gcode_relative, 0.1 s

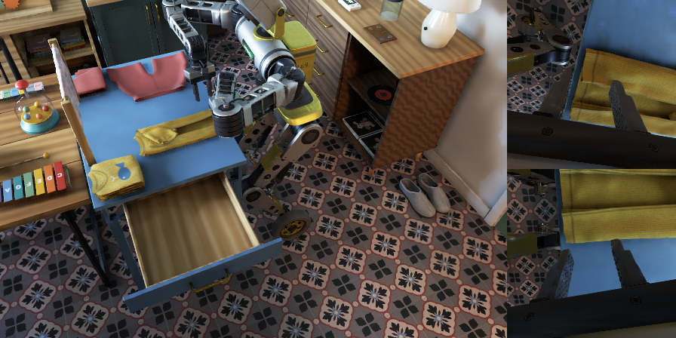R 277 -66 867, 0 24 -97, 97 25 6, 47. L 238 61 835, 5 -17 -98, 99 10 3, 46. Base. Camera 569 1227 1949, -24 -61 -76, -93 36 0

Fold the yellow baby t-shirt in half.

T1 G91 G1 X-7.2 Y1.9 Z-5.5 A0.5 B0.2 C-3.1 S46.5
T2 G91 G1 X-0.4 Y-0.4 Z-1.5 A0.0 B-0.1 C-0.3 S45.9
